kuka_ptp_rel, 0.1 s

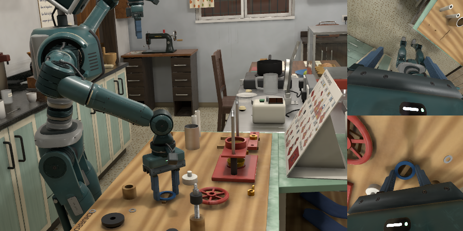R joints 86 91 -112 88 -89 64 -117, 329 -574 909, 0 0 -100, -91 -41 0, 51. L joints 143 43 -103 113 -45 98 -111, 316 157 1294, 0 0 -100, 0 -100 0, 110. Torso joints 483. Base. Camera 243 -1668 1442, 11 96 -27, 99 -13 -6

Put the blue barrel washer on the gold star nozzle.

R: PTP_REL {A1 0.85, A2 0.62, A3 1.68, A4 0.72, A5 -0.31, A6 2.55, A7 0.17}
R: GRIP(42.4)
L: PTP_REL {A1 -0.03, A2 -0.03, A3 -0.01, A4 -0.05, A5 -0.02, A6 0.00, A7 -0.03}
